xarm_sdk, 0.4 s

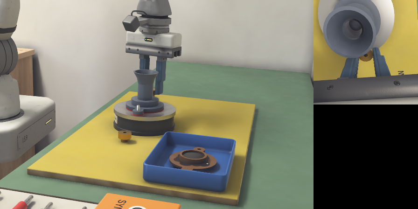R 517 -139 85, 0 -1 -100, -96 29 0, 24. Camera 694 -1129 325, -16 95 -27, 98 18 4
arm.set_servo_cartesian([517.4, -138.8, 84.6, -179.8, -0.3, -106.9])
arm.set_gripper_position(188)

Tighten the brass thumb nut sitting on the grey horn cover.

arm.set_servo_cartesian([517.2, -139.0, 84.4, -179.7, -0.1, -135.7])
arm.set_gripper_position(265)
